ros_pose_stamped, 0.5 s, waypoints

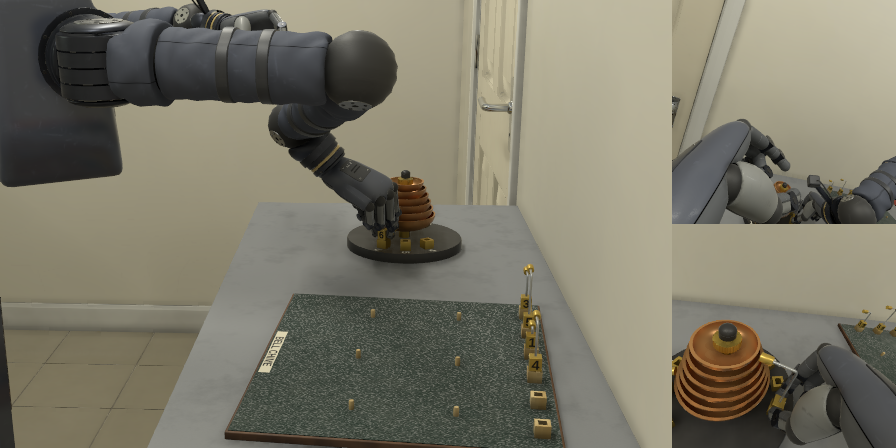R 501 -206 46, 33 14 -93, 50 -86 5, 2, tips 16 34 124, 16 58 126, 7 45 63, -10 43 56, -22 42 51. L 435 70 310, -14 -92 -36, -91 27 -33, 11, tips 15 -28 124, 15 -65 126, 6 -43 74, -10 -40 67, -21 -39 59. Base. Camera -248 -1460 491, 45 85 -29, 88 -47 0
right_pose: {position: {x: 0.5008, y: -0.2064, z: 0.0462}, orientation: {x: -0.948, y: -0.262, z: -0.181, w: 0.022}}
right_gripper: {position: 0.0023}
right_thumb: {thumb_x: 0.0157, thumb_y: 0.0341, thumb_z: 0.1240}
right_index: {index_x: 0.0158, index_y: 0.0578, index_z: 0.1258}
right_middle: {middle_x: 0.0068, middle_y: 0.0451, middle_z: 0.0631}
right_ring: {ring_x: -0.0104, ring_y: 0.0429, ring_z: 0.0561}
right_little: {little_x: -0.0220, little_y: 0.0419, little_z: 0.0512}
left_pose: {position: {x: 0.4354, y: 0.0698, z: 0.3105}, orientation: {x: 0.415, y: -0.711, z: 0.441, w: 0.358}}
left_gripper: {position: 0.0112}
left_thumb: {thumb_x: 0.0147, thumb_y: -0.0281, thumb_z: 0.1241}
left_index: {index_x: 0.0154, index_y: -0.0652, index_z: 0.1255}
left_middle: {middle_x: 0.0058, middle_y: -0.0435, middle_z: 0.0742}
left_ring: {ring_x: -0.0102, ring_y: -0.0402, ring_z: 0.0665}
left_little: {little_x: -0.0212, little_y: -0.0393, little_z: 0.0592}
base: {forward: 0.0000, left: 0.0000, turn_left: 0.000}

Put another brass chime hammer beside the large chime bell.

right_pose: {position: {x: 0.5009, y: -0.2062, z: 0.0454}, orientation: {x: -0.948, y: -0.262, z: -0.181, w: 0.022}}
right_gripper: {position: 0.0092}
right_thumb: {thumb_x: 0.0155, thumb_y: 0.0287, thumb_z: 0.1243}
right_index: {index_x: 0.0155, index_y: 0.0623, index_z: 0.1264}
right_middle: {middle_x: 0.0068, middle_y: 0.0451, middle_z: 0.0630}
right_ring: {ring_x: -0.0107, ring_y: 0.0425, ring_z: 0.0556}
right_little: {little_x: -0.0214, little_y: 0.0414, little_z: 0.0515}
left_pose: {position: {x: 0.4353, y: 0.0697, z: 0.3105}, orientation: {x: 0.415, y: -0.711, z: 0.441, w: 0.358}}
left_gripper: {position: 0.0116}
left_thumb: {thumb_x: 0.0149, thumb_y: -0.0286, thumb_z: 0.1241}
left_index: {index_x: 0.0153, index_y: -0.0650, index_z: 0.1255}
left_middle: {middle_x: 0.0057, middle_y: -0.0435, middle_z: 0.0743}
left_ring: {ring_x: -0.0103, ring_y: -0.0401, ring_z: 0.0661}
left_little: {little_x: -0.0207, little_y: -0.0393, little_z: 0.0593}
